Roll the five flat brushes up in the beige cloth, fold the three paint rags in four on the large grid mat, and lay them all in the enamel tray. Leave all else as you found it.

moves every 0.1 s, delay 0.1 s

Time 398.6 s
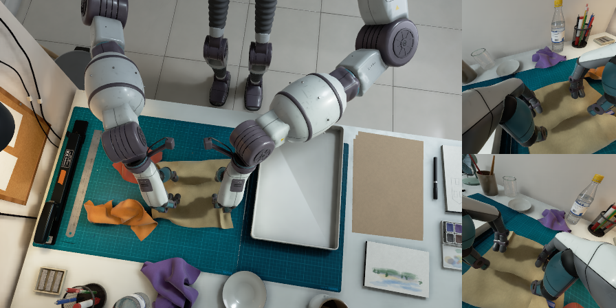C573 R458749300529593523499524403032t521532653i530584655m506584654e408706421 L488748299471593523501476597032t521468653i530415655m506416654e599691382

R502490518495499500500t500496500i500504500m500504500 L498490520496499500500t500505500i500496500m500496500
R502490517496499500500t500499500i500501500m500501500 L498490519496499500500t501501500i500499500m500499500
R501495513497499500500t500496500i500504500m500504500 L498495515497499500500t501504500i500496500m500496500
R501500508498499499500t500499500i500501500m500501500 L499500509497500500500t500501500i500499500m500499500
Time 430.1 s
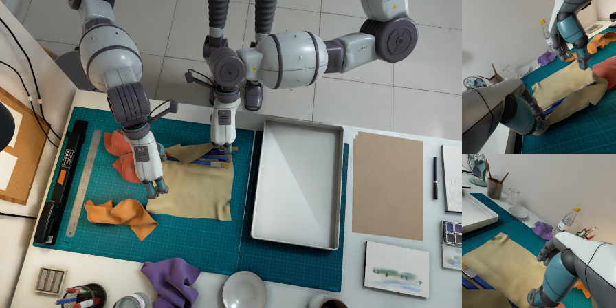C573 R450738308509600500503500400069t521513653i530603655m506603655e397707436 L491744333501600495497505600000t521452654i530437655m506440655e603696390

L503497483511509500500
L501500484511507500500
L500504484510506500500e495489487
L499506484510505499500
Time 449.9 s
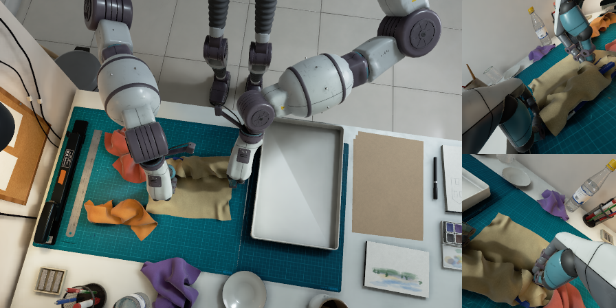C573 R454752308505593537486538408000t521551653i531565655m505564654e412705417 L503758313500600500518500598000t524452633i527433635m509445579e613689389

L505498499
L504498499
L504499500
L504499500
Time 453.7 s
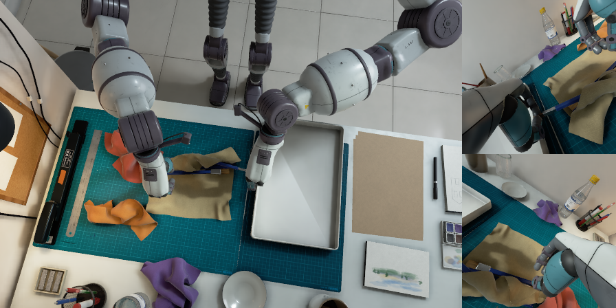C573 R454743307509595531486532406015t521540653i530576654m505576654e409705419 L516750310500600500519500598000t524452633i527433636m509445579e624682390

R500496502496501499500t500498500i500502500m500502500 L504498498
R500495502496500498500t500495500i500505500m500505500 L504497498
R500496501497500498500t500493500i500507500m500507500e494501507 L504497498
R500497500498501499500t500491500i500509500m500509500
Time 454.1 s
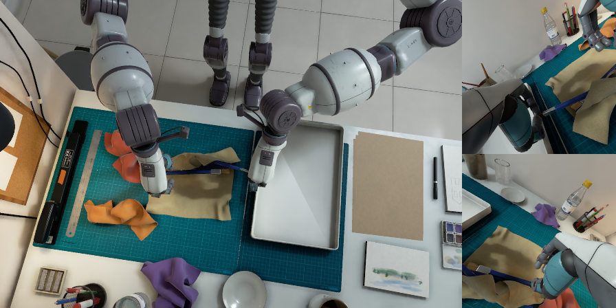C573 R454741308512596526486527405024t521536653i530580654m505580654e408706422 L517749309500600500519500598000t524452633i528433636m509445579e625681390

R500499500
hold
L501500500
hold
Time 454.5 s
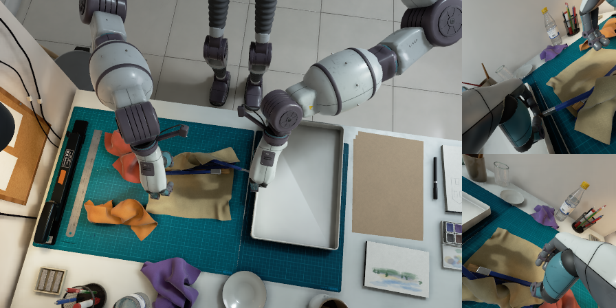C573 R454741308512596524485526405039t521528653i530588654m505588654e407706423 L518749309500600500519500598000t524452633i528433636m509445579e625681390

hold
hold
R509500500502499498500t500498500i500502500m500502500
R517500500505499497500
R522499500507499496500t500496500i500503500m500503500
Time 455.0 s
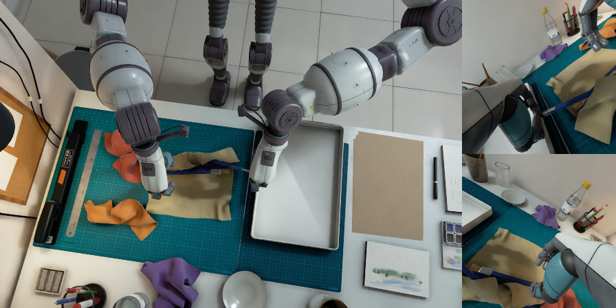C573 R455741308513596525486527405040t521528653i530588654m505589654e407706422 L518749309500600500519500598000t524452633i528433636m509445579e625681390

R522499500507500496500
R521500501507500496500t500496500i500503500m500503500
R521500502507499496500t501498500
R520502504506499497500t501498500i500502500m500502500
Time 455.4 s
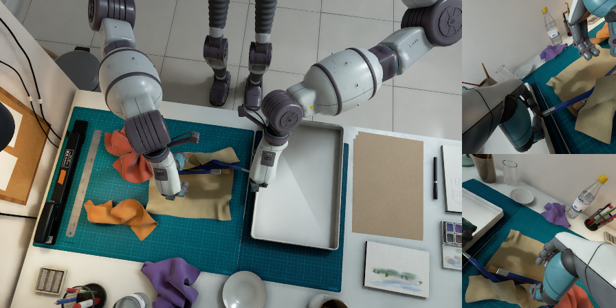C573 R466740309519591536489538408048t521524653i530592654m505592654e414706417 L518749309500600500519500598000t524452633i528433636m509445579e625681390

R521505506505500497500t500498501i500502500
R521507508505500497500m501502500
R521506508505499497500t500498500i500502500
R520506508504499497500t500499500m500502500
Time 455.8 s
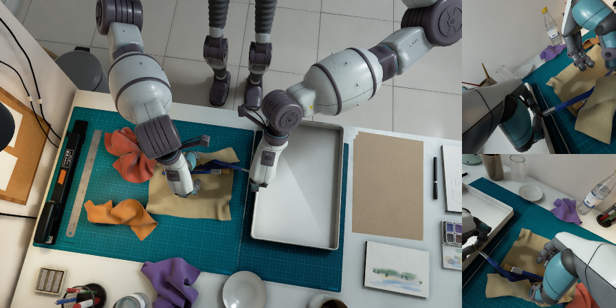C573 R474742312522587543491546411052t521521653i530594654m506594654e419707415 L518749309500600500519500598000t524452633i528433636m509445579e625681390

R519507509504500498500
R514507510503500499500
R508505510
R504505511
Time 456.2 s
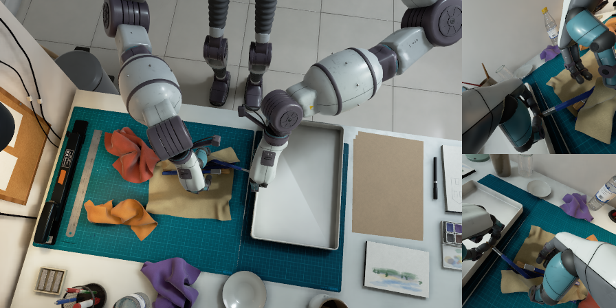C573 R481744315524585547493550414054t521520653i530595654m506596654e424708415 L518749309500600500519500598000t524452633i528433636m509445579e625681390

R504505512
R503504510
R502502507
R501501506
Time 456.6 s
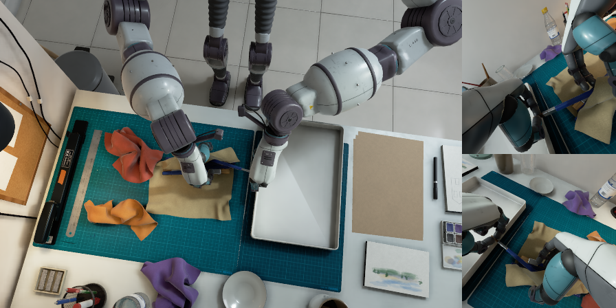C573 R482746320524585547493550414055t521520653i530595654m506596654e423710419 L518749309500600500519500598000t524452633i528433636m509445579e625681390

R501501507
R501500507
R501500506
hold
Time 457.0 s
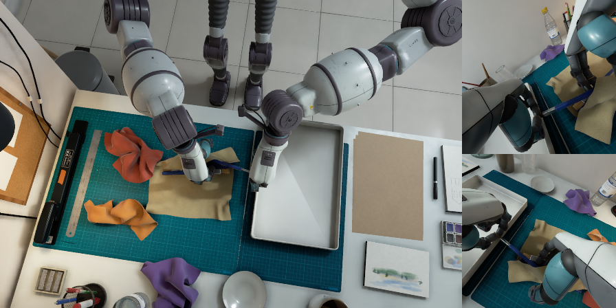C573 R483746323524585547493550414055t521520653i530595654m506596654e423712421 L518749309500600500519500598000t524452633i528433636m509445579e625681390

hold
hold
R500500500 L505500498
L510500497
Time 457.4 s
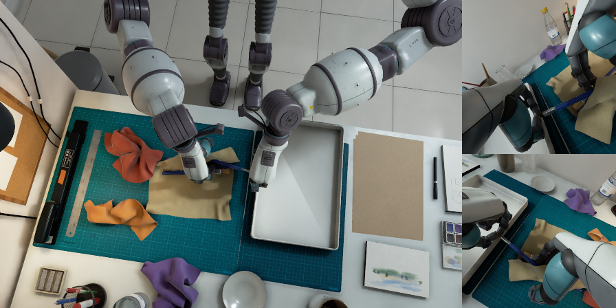C573 R483747323524585547493550414055t521520653i530595654m506596654e423712421 L518749309500600500519500598000t524452633i528433636m509445579e625681390

L514499496
R500500501 L513499496
L513499496e509493501
L513500496e509493501
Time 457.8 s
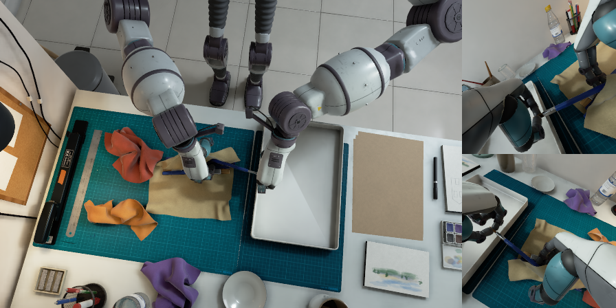C573 R483746323524585547493550414055t521520653i530595654m506596654e422712421 L523748307500600500519500598000t524452633i528433636m509445579e628679391

R499500500 L513499496e509494502
Rt500501500i500499500m500499500 L513499496e507495503
R500500501499500500500 L513499496e507495504
R500501501498500500500t500502500m500498500 L514499496e508494504
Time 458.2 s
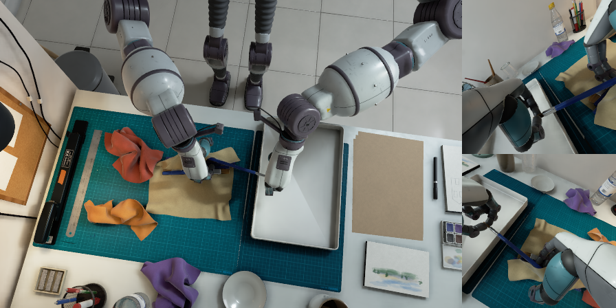C573 R483747323524585547493550414054t521521653i530595654m506596654e422712421 L528748306500600500519500598000t524452633i528433636m509445579e632677392

R500502502498500500500t500503500i500499500m500499500 L514500496e508495503
R500501502497500500500t500506500i500496500m500498500 L513500496e508495503
R500501501497500500500t500502500i500498500m500498500 L513499496
R499501501498500500500t500503500i500498500 L513498496
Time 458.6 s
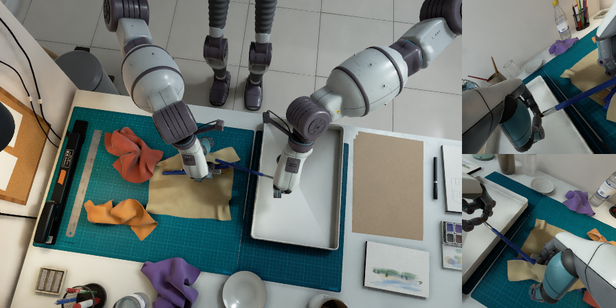C573 R483747324524587544493547412047t521525653i530592654m506594654e422713423 L534748304500600500519500598000t524452633i528433635m509445579e635675393

R500502502498500500500t500507499i500496500m500497500 L512500496
R500502503497500500500t500501500i500499500m500499500 L509501497
R501502503496500500500t500501500i500497500m500496500 L508500497
R500502503496500500500t500501500m500499500 L508499498
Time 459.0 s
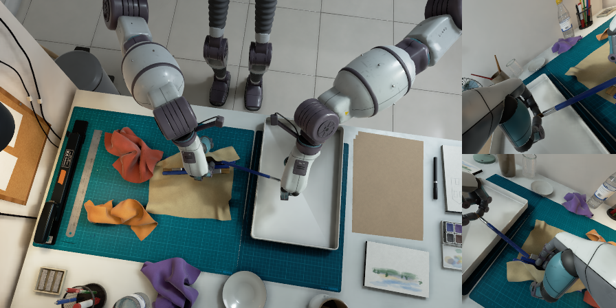C573 R483747324524588540493543410041t521529653i530590654m506591654e421714426 L539748302500600500519500598000t524452633i528433635m509445579e637673395

Rt501507499i500495500m500498500 L506499499
Rt501511498i500494499m500497499
Rt500498500i500501500m500499500
Rt499494501m500499501
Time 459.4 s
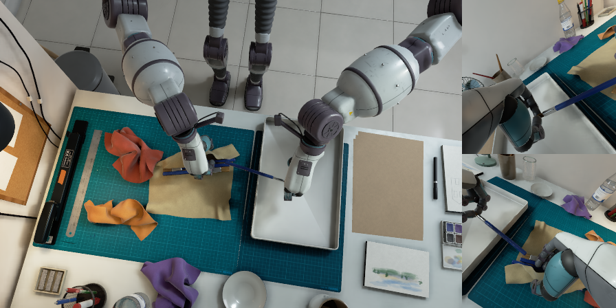C573 R483748325524589538493540409030t522536652i530584654m506588654e420715428 L541748302500600500519500598000t524452633i528433635m509445579e639672395

Rm500501501
hold
hold
Rm500500501
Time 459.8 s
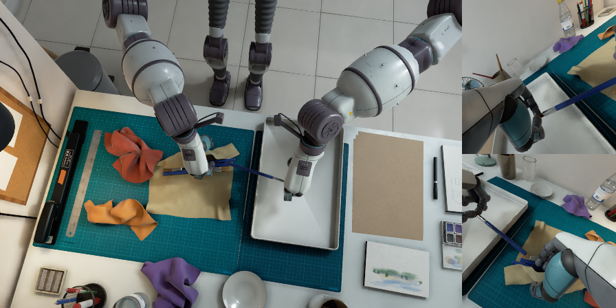C573 R483748325524589538493541409039t521528653i530588654m506588654e420715428 L541748302500600500519500598000t524452633i528433635m509445579e638672395

hold
hold
hold
hold
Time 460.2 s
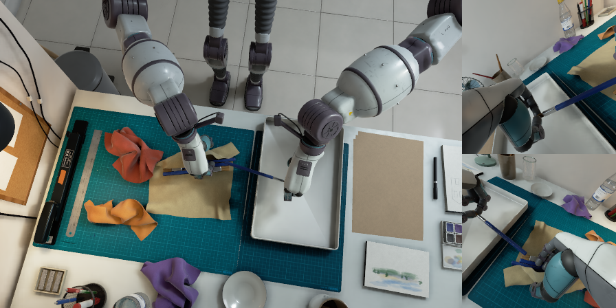C573 R483748325524589538493541409039t521528653i530588654m506588655e420715428 L541748302500600500519500598000t524452633i528433635m509445579e638672395

hold
hold
Rm500500499
hold
hold
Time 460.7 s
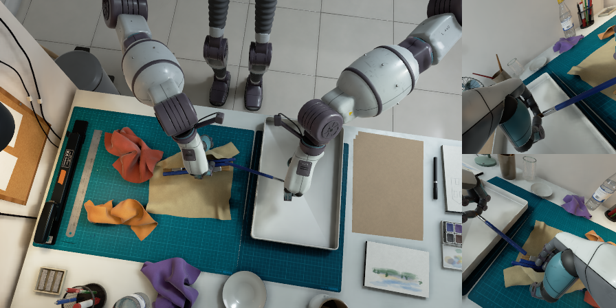C573 R483748325524589538493541409039t521528653i530588654m506588655e420715428 L541748302500600500519500598000t524452633i528433635m509445579e638672395

hold
hold
hold
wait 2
R500501502495499503500t500499500m500501500
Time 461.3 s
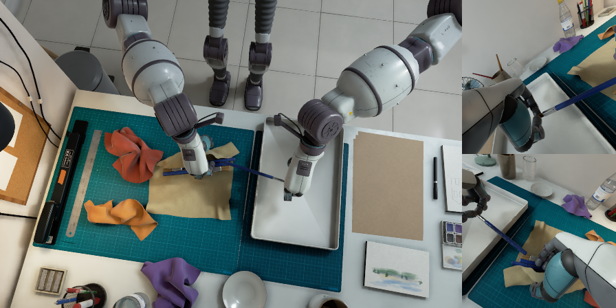C573 R483748325524589538493541409040t521528653i530588654m506588654e420715428 L541748302500600500519500598000t524452633i528433635m509445579e638672395

R501502505490499505500i500501500
R501503507487499506500 L500500500
R501503507486499506500i499500500m500500501e488505520
R501504506485499505500i500499500
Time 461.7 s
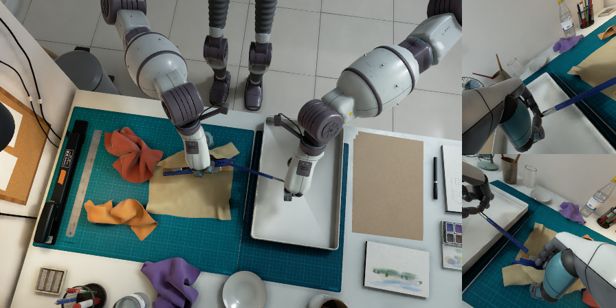C573 R483749326517595525492527404041t521527653i530589654m506589654e418716433 L541748302500600500519500598000t524452633i528433635m509445579e638672395

R501505506485499504500t500501500i500499500m500499500
R501505506484499504500t501503500i500499500
R502505506484500505500t500502500i500499500m500498500
R501505506483500505500t500502500i500499500
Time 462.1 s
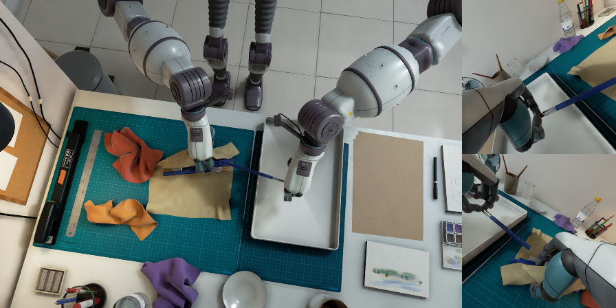C573 R483750327511599504492504400039t521529653i530588654m506589654e413719442 L541748302500600500519500598000t524452633i528433636m509445579e639672395

R501505505484500504500t500505499i500496499m500497499
R501505504489500503500t501505499
R501503502494500501500t500505499
R500502501497500501500i500499500m500498500
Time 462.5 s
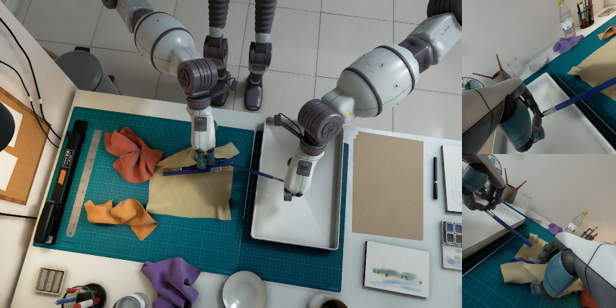C573 R483752328505599485492485401031t522533652i530584654m506587654e412721453 L541748302500600500519500598000t524452633i528433635m509445579e639672395

R500502501498500501500t500501500
R500502501498500501500t500501500i500499500m500498500
Rt500502500i500498500m500497500
Rt500503500i500497500
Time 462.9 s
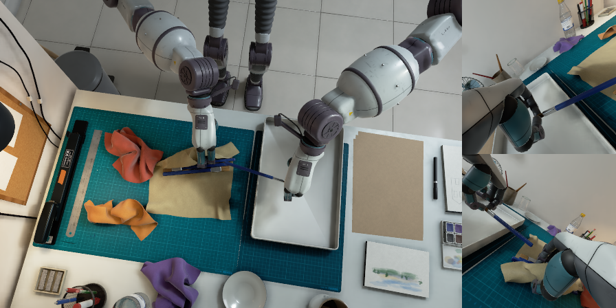C573 R483752328504598481493482402029t522535652i530583654m506586654e412722455 L541748302500600500519500598000t524452633i528433635m509445579e638672395

R500501499501500500500t500503500m500497500
R500500498502500500500t500505499i500496500m500497500
R500500498502500500500t500503500i500498500
R500500499502500500500t501506498i500495499m500497499
